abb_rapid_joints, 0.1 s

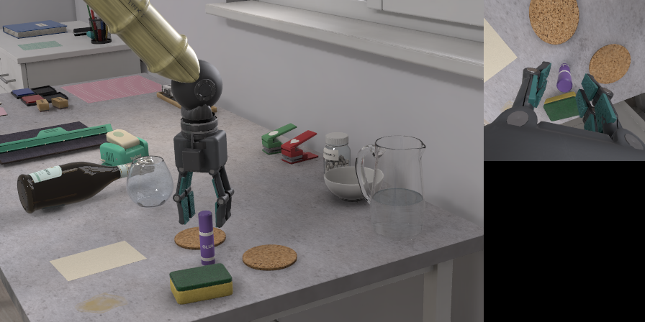R joints 162 19 -46 115 1 -39 -50, 463 -665 100, 0 0 -100, 0 -100 0, 55. Torso joints 441. Camera -766 -1145 629, 90 30 -31, 30 -95 -5
MoveAbsJ [161.8,18.8,-45.7,114.8,1.3,-39.2,-49.7], vmax, fine, tool0;
g_MoveTo 55.3;
Set_torso [440.7];

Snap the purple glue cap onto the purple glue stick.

MoveAbsJ [162.0,18.7,-45.8,114.7,1.3,-39.6,-49.6], vmax, fine, tool0;
